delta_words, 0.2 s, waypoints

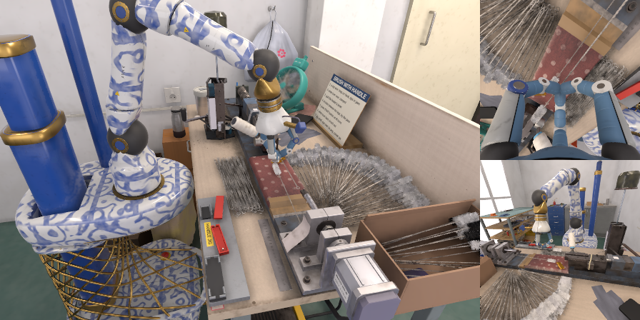R 101 415 693, 20 98 4, -96 21 -18, 0, tips 0 -7 133, 6 5 133, -7 4 133. Camera 1294, -1 52 85, 100 1 0

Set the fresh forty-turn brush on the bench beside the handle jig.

R left 28 down 3 near 37 tipaway 0t500503498i495497496m505497496
